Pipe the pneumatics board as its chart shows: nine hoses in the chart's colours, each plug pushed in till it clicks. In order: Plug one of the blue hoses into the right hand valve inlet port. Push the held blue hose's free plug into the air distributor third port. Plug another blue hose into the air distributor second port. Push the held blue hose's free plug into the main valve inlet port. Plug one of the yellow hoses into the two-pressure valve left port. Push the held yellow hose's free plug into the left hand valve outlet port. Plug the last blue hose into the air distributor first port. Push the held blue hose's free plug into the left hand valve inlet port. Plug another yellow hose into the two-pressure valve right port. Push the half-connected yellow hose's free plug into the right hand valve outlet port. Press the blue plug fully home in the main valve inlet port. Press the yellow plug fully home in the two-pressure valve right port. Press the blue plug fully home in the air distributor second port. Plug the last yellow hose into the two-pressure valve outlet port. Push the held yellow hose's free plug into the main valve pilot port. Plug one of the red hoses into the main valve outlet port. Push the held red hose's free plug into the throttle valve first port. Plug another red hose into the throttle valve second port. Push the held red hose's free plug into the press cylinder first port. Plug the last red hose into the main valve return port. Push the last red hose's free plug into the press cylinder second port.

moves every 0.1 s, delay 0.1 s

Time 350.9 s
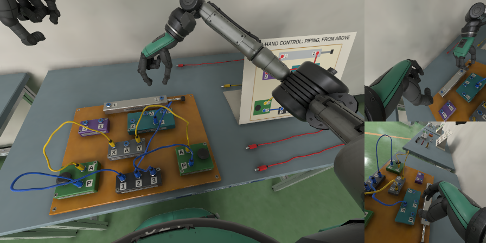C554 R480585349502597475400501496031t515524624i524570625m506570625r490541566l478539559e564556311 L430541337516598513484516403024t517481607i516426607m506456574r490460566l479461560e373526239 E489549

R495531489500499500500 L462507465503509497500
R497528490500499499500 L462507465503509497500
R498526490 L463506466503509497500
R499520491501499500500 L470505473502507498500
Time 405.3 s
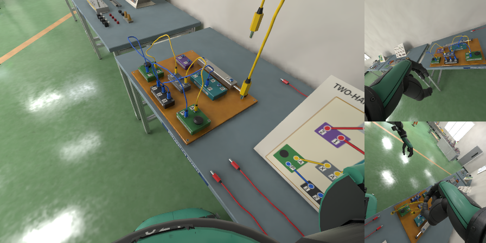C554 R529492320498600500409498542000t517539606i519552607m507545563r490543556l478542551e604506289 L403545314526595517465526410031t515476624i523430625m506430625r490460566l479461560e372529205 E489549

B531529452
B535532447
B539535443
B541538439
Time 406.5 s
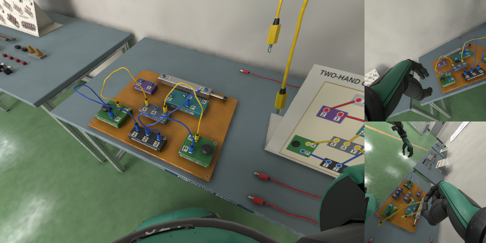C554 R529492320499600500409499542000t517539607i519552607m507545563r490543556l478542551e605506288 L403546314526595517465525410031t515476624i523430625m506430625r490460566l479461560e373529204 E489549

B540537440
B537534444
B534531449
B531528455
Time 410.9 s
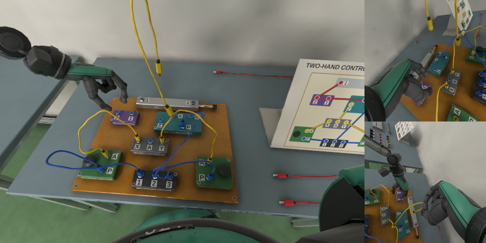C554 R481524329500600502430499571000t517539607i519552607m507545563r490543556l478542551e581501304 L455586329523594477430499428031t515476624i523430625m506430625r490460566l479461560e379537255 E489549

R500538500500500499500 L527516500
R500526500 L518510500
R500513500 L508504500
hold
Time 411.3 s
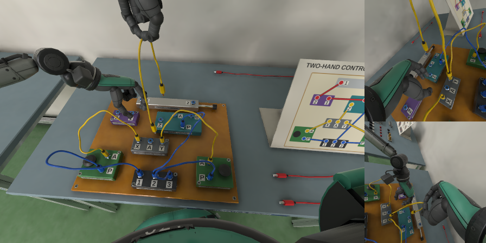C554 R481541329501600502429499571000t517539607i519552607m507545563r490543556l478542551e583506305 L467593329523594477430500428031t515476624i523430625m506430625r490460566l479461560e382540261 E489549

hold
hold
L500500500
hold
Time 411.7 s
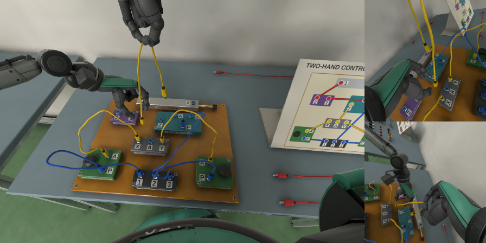C554 R481542329501600502429499571000t517539607i519552607m507545563r490543556l478542551e583507305 L467593329523595477431500428031t515476624i523430625m506430625r490460566l479461560e383540261 E489549

hold
L500500500
hold
hold
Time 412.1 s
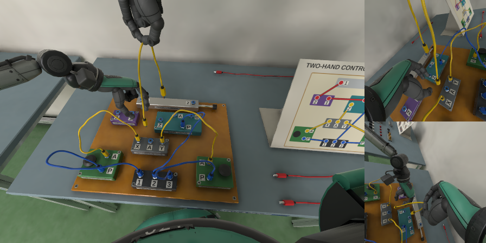C554 R481542329501600502429499571000t517539607i519552607m507545563r490543556l478542551e583507305 L467593329523595477431500428031t515476624i523430625m506430625r490460566l479461560e382540261 E489549

hold
hold
hold
hold
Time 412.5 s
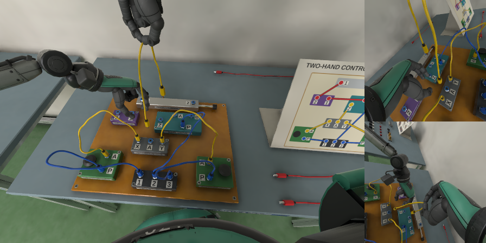C554 R481542329501600502429499571000t517539607i519552607m507545563r490543556l478542551e583507305 L467593330523595477431500428031t515476624i523430625m506430625r490460566l479461560e383540261 E489549

hold
hold
hold
hold
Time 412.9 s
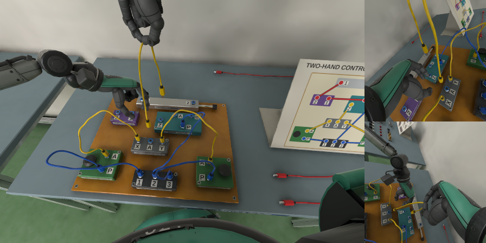C554 R481542329501600502429499571000t517539607i519552607m507545563r490543556l478542551e583507305 L467593330523595477431500428031t515476624i523430625m506430625r490460566l479461560e383540261 E489549

hold
hold
hold
hold
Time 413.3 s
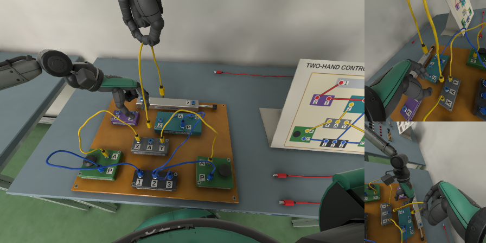C554 R481542329501600502429499571000t517539607i519552607m507545563r490543556l478542551e583507305 L467593330523595477431500428031t515476624i523430625m506430625r490460566l479461560e383540261 E489549

hold
hold
hold
L506501494500501501500
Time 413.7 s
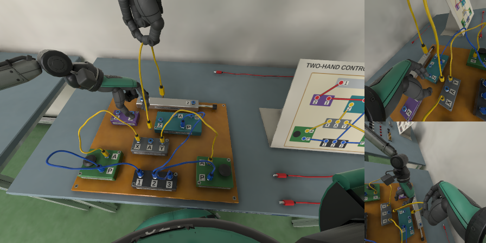C554 R481542329501600502429499571000t517539607i519552607m507545563r490543556l478542551e583507305 L467593330523595477431500428031t515476624i523430625m506430625r490460566l479461560e383540261 E489549

L513502489500501502500
L516503485500500503500e502494504
L516505484
L514505487500500501500
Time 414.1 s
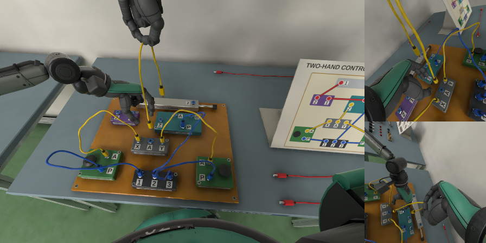C554 R481542329501600502429499571000t517539607i519552607m507545563r490543556l478542551e583507305 L472595325520595477430498429031t515476624i523430625m506430625r490460566l479461560e383539262 E489549

R500500500 L509504491
L504502496
L501501499
hold
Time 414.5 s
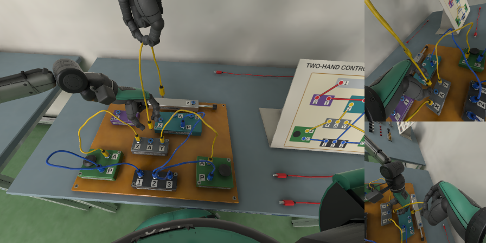C554 R481542329501600502429499571000t517539607i519552607m507545563r490543556l478542551e583507305 L476596321520595477430497429031t515476624i523430625m506430625r490460566l479461560e383539263 E489549

hold
L503501498
L505502496
L504501497
hold
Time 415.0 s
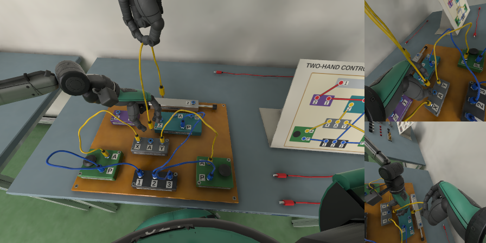C554 R481542329501600502429499571000t517539607i519552607m507545563r490543556l478542551e583507305 L477597320520595477430497429031t515476624i523430625m506430625r490460566l479461560e384539263 E489549

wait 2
L500499500t500495500i500504500m500505500
hold
L500499500t500495500i500504500m500505500
L500499500t500496500i500504500m500505500
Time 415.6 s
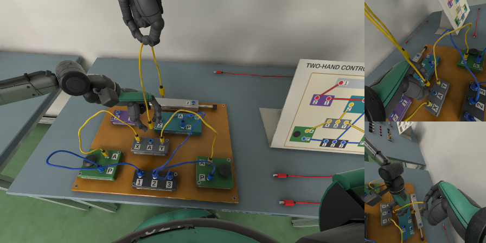C554 R481542329501600502429499571000t517539607i519552607m507545563r490543556l478542551e583507305 L477597320520595477430497429025t515473624i523433625m506433625r490460566l479461560e384539263 E489549

Lt500496500i500504500m500505500
Lt500496500i500504500m500505500
Lt500496500i500504500m500505500
Lt500496500i500504500m500505500
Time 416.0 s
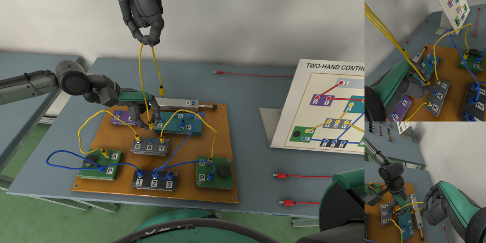C554 R481542329501600502429499571000t517539607i519552607m507545563r490543556l478542551e583507305 L477597320520595477430497429015t515468624i523438625m506439625r490460566l479461560e384539263 E489549

Lt500496500i500505500m500505500
Lt499500500i500505500m500500499
Li500505500
R500500498 L499500499501499500500t500496499i500501500m500503499
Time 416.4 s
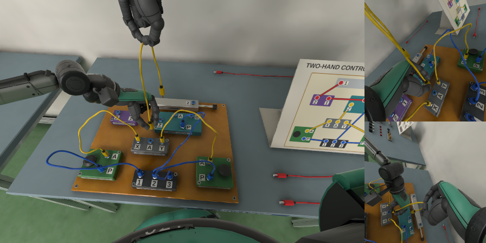C554 R481542329501600502429499571000t517539607i519552607m507545563r490543556l478542551e583507305 L477597320520595477430497429009t515466625i523442626m506442626r490460566l479461560e384539263 E489549

R498503494500499500500 L497501495502496500500t501488497i500502499m500506499r500500498l500500499
R496508489 L495505491503493499500t502484495i499504498m500508498r500500497l500500497
R496517487500499499500 L494513491505490499500m500507497
R497524488 L495519491505489499500i499506498m500508496r500500497l501500497
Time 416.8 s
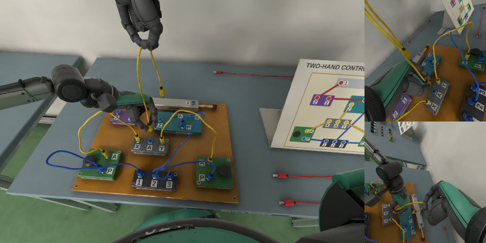C554 R480544326501600502429499570000t517539607i519552607m507545563r490543556l478542551e583507305 L476598319522596481434500425007t515464624i524443626m506443626r490460565l479461559e382539260 E489549

R499524492 L497518494504492498500t501488496r500500497
R500519495499500500500 L499514497502495499500l501500498
R501510498 L500508499501497500500r500500497l500500498
Re501498499
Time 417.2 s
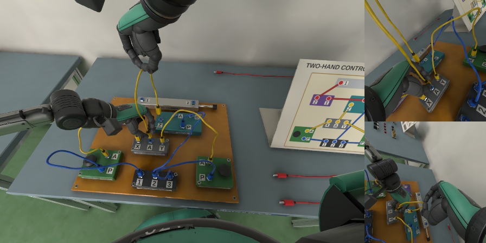C554 R480553323502600502428500569000t517539607i519552607m507545563r490543556l478542551e583510307 L475605317525596489444505417006t516464624i524444625m507443626r490460562l479461555e380543255 E489549

Lr500499497l500500498
hold
Lm499509496r500499498l500499498
hold
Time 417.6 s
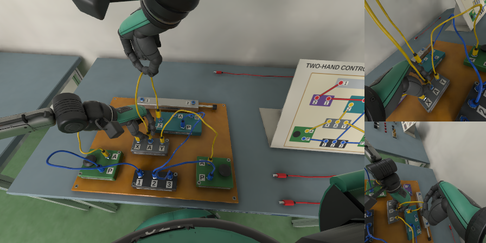C554 R480554323502600501428500569000t517539607i519552607m507545563r490543556l478542551e583510307 L475606317525596490445506417006t516464624i524444625m507443626r490460558l479460553e379543255 E489549

hold
Lt502488496r499499499l500499499
hold
hold
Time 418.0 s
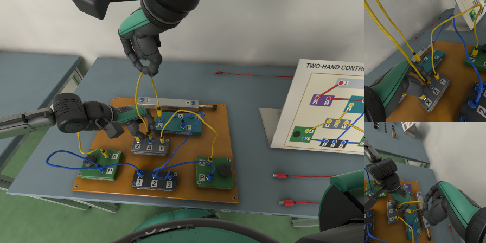C554 R480554323502600501428500569000t517539607i519552607m507545563r490543556l478542551e583510306 L475606317525596490445506417006t516464624i524444625m507443626r490459557l479459552e379543255 E489549

Lr500499499
hold
hold
hold
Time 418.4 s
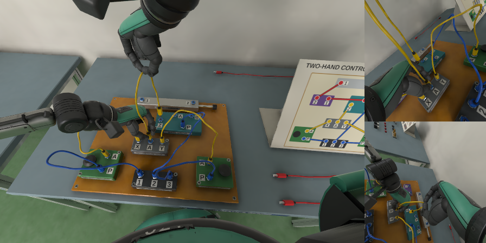C554 R480554323502600501428500569000t517539607i519552607m507545563r490543556l478542551e583510306 L475606317525596490445506417006t517465624i524444625m506443626r490458556l478459551e379543255 E489549

hold
hold
R500501500 L500500500503500501500
R500503500 L500501499506500502500
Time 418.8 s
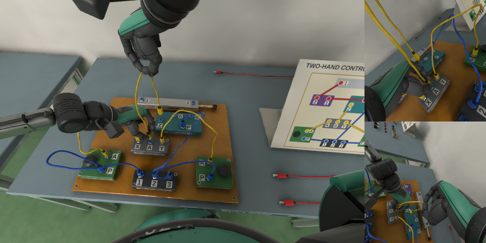C554 R480554323502600501428500569000t517539607i519552607m507545563r490543556l478542551e583510306 L475606317525596490445506417006t517465624i524444625m506443626r490458556l478459551e379543255 E489549

R500504500 L500502499508500502500
R500504500 L501501499508500502500
R500505500 L501501499e499500499
R500507500 L500502500
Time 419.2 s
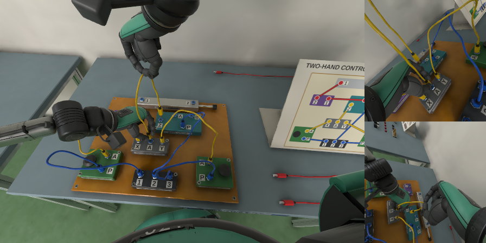C554 R480556323502600501428500569000t517539607i519552607m507545563r490543556l478542551e583511307 L475606317523597500445513418006t517465624i524444625m506444626r490458556l478459551e379545253 E489549

R501509500 L500504500t500488497r500499500
R501509500 L500506500
R500505499
L500503499500500501500t500486495i498506497m499509495
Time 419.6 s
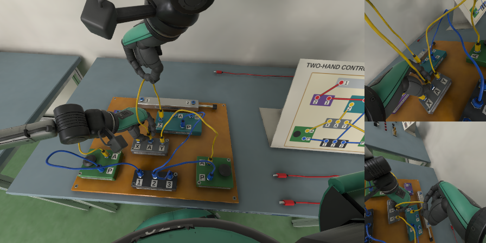C554 R480559323502600501428500569000t517539607i519552607m507545563r490543556l478542551e584512307 L475608317523597501445514418006t517465625i524444625m506444625r490457556l478459551e379545253 E489549

Lt500484494i498507497m499510495
R500501501 Lt500482493i498508497m499511494
Lt500483494
R500498500
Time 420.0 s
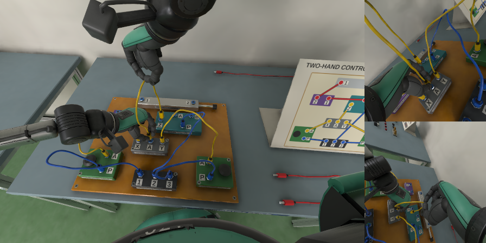C554 R480560322502600501428500569000t517539607i519552607m507545563r490543556l478542551e583512307 L475608317522598502445514418005t517464624i524444625m506444625r490457556l478459551e379545253 E489549

R500490500 L500500500
R500484500 L500497500
R500488500 L500497500
Lt499489496i499505498m500508496
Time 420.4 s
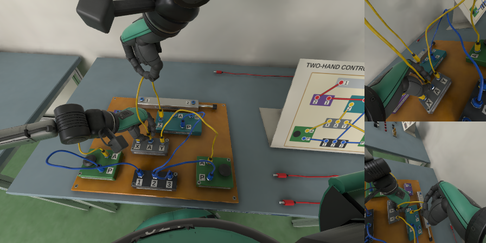C554 R480556322502600501428500570000t517539607i519552607m507545563r490543556l478542551e583511307 L475607317522598501445513418005t517464624i524444625m505444625r490457556l478459551e379545253 E489549

hold
hold
hold
R500502500 L500499500499500502500
